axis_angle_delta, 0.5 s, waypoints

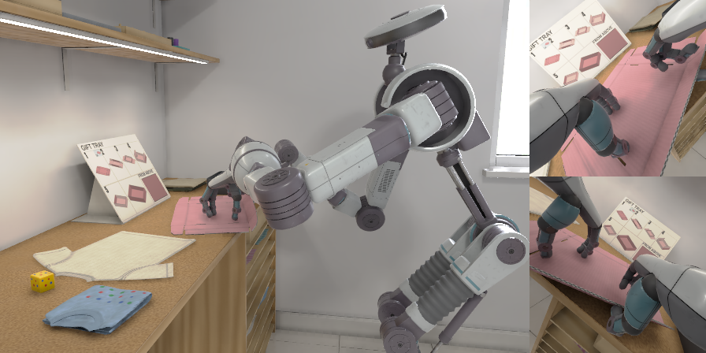R 668 -174 30, 25 5 -97, 95 18 25, 24, tips 24 27 133, 25 89 135, 8 55 93. L 697 -1 27, 2 -1 -100, -95 32 -2, 71, tips 20 -11 153, 31 -103 154, 6 -103 154. Base. Camera 310 1510 428, 16 -97 -17, -99 -16 0

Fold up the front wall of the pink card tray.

right position: -1.3 -0.1 -1.1; rotation: -0.13 0.79 -0.60 0.5; gripper: 1.9; thumb: 0.2 0.5 -0.3; index: 0.0 0.0 0.0; middle: 0.0 0.0 0.0
left position: -0.3 0.0 -0.9; rotation: 0.44 0.85 -0.28 1.5; gripper: 6.5; thumb: 0.3 -0.2 0.1; index: 0.1 0.7 0.0; middle: 0.0 0.1 0.0
